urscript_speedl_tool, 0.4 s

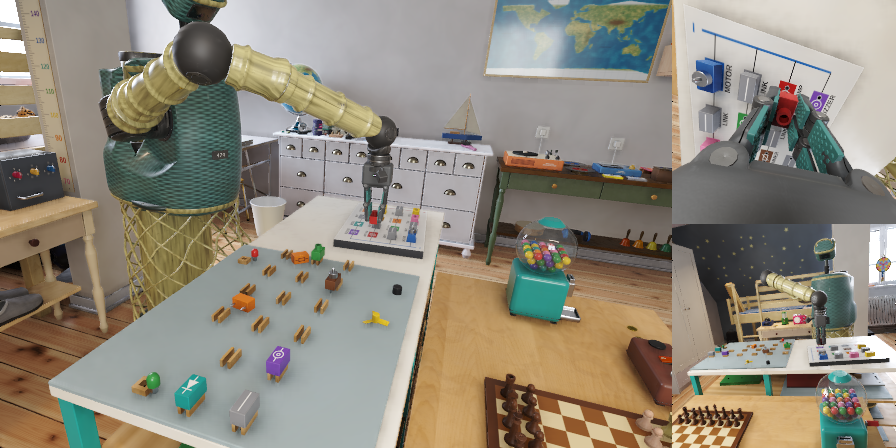R 128 355 1074, 1 100 -1, -97 1 24, 22. Base. Camera 441, 2 34 94, 100 -5 0

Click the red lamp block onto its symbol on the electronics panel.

speedl(in_tool([0.008, 0.003, 0.003, 0.00, 0.00, 0.00]), a=5)
rq_move(255)
set_base([0.000, 0.000, 0.000])
